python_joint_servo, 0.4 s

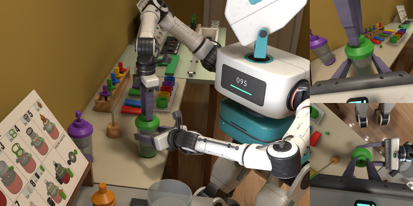R joints 140 34 -126 101 -52 81 66, 433 -183 939, 0 -1 -100, 26 97 -1, 38. L joints 85 22 -101 98 132 -13 128, 432 -186 854, 3 -94 -34, -100 -3 0, 78. Torso joints 215. Base. Camera 1133 820 1663, -52 -70 -49, -80 60 -1
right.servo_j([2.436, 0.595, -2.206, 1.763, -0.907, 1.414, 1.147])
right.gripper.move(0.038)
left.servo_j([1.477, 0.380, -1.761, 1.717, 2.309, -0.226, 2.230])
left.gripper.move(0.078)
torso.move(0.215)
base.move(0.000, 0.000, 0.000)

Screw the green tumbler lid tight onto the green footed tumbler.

right.servo_j([2.433, 0.603, -2.202, 1.773, -0.912, 1.407, 1.998])
right.gripper.move(0.030)
left.servo_j([1.475, 0.380, -1.760, 1.715, 2.312, -0.225, 2.232])
left.gripper.move(0.070)
